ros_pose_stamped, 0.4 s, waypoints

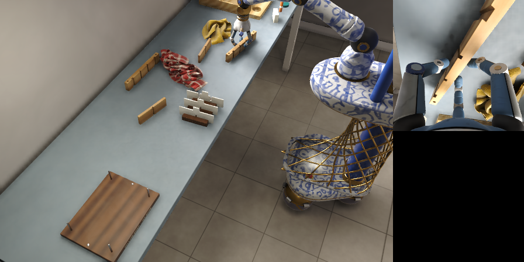R 631 -108 42, -1 1 -100, 96 -27 -1, 40, tips 0 -29 145, 24 14 145, -24 14 145. Base. Camera 213 1507 1232, 25 -60 -76, -92 -38 -1
pose: {position: {x: 0.6313, y: -0.1082, z: 0.0423}, orientation: {x: -0.797, y: -0.603, z: 0.002, w: 0.006}}
gripper: {position: 0.0396}
thumb: {thumb_x: 0.0000, thumb_y: -0.0290, thumb_z: 0.1451}
index: {index_x: 0.0236, index_y: 0.0137, index_z: 0.1446}
middle: {middle_x: -0.0235, middle_y: 0.0137, middle_z: 0.1446}
base: {forward: 0.0000, left: 0.0000, turn_left: 0.000}

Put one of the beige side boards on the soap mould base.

pose: {position: {x: 0.6311, y: -0.1082, z: 0.0397}, orientation: {x: -0.797, y: -0.603, z: 0.001, w: 0.005}}
gripper: {position: 0.0525}
thumb: {thumb_x: 0.0000, thumb_y: -0.0350, thumb_z: 0.1471}
index: {index_x: 0.0296, index_y: 0.0177, index_z: 0.1466}
middle: {middle_x: -0.0295, middle_y: 0.0177, middle_z: 0.1466}
